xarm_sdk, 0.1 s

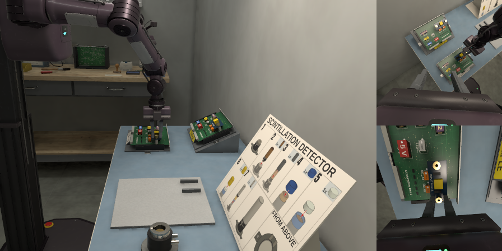R 484 -59 866, 0 0 -100, 100 3 0, 21. L 469 210 1139, 38 -33 -87, -65 -76 0, 60. Base. Camera 439 -1280 1321, 14 94 -32, 99 -13 4
right.set_servo_cartesian([483.9, -59.2, 865.6, 179.7, 0.2, 91.5])
right.set_gripper_position(162)
left.set_servo_cartesian([469.0, 210.4, 1139.4, 180.0, -30.0, -40.6])
left.set_gripper_position(460)
base.move(0.0, 0.0, 0.0)

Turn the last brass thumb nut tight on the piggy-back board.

right.set_servo_cartesian([483.2, -59.1, 865.9, 179.8, 0.2, 117.2])
left.set_servo_cartesian([468.9, 210.6, 1139.1, 180.0, -30.0, -40.6])
